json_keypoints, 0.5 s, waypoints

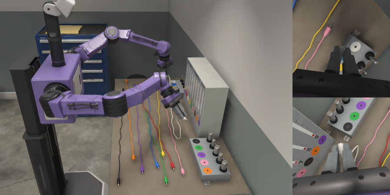R 656 -174 984, 53 -41 -75, -74 -66 -16, 12. L 657 380 954, 15 11 -98, 90 40 18, 12. Base. Camera 382 -1207 1684, 8 87 -50, 100 -8 2
{"right": {"points": [593.3, -124.9, 1073.9, 668.3, -163.0, 986.7, 644.4, -184.3, 981.5]}, "left": {"points": [638.9, 366.3, 1072.1, 671.1, 386.5, 957.1, 642.0, 373.5, 951.2]}, "base": [0.0, 0.0, 0.000]}

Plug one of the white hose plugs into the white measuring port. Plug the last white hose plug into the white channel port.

{"right": {"points": [586.7, 32.4, 1060.7, 674.7, 45.6, 979.6, 669.7, 27.2, 973.7]}, "left": {"points": [628.6, 442.9, 1060.6, 685.4, 411.4, 959.2, 670.9, 397.9, 957.2]}}
